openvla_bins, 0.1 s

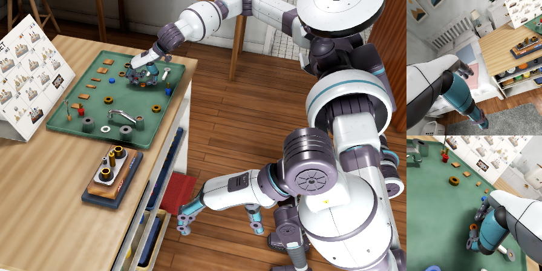R -256 -218 1781, -7 73 68, -100 -8 -2, 14, tips 24 34 133, 26 83 135, 9 54 93. L 39 176 837, -7 72 69, 100 9 0, 119, tips 21 14 152, 30 -130 154, 6 -130 154. Camera 1927, 6 -73 -68

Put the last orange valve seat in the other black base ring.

128 129 128 128 128 128 30 128 128 128 128 128 128 128 128 128 128 128 128 128 128 128 255 128 128 128 128 128 128 128 128 128
